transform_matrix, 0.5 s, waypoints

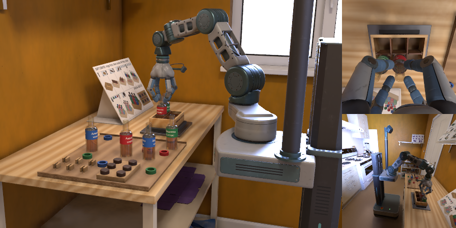R 514 -366 942, 0 0 -100, 69 72 0, 38, tips 0 -28 157, 28 0 157, 0 29 157, -28 0 157. Base. Camera -69 1365 1331, 29 -93 -25, -95 -30 1
matrix: -0.724 0.690 0.001 0.514 0.690 0.724 0.001 -0.366 0.000 0.002 -1.000 0.942; gripper: 0.038; thumb: 0.000 -0.028 0.157; index: 0.028 0.000 0.157; middle: 0.000 0.029 0.157; ring: -0.028 0.000 0.157
base: 0.000 0.000 0.000

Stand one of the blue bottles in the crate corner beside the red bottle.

matrix: -0.724 0.690 0.001 0.510 0.690 0.724 0.001 -0.348 0.000 0.002 -1.000 0.986; middle: 0.000 0.028 0.157
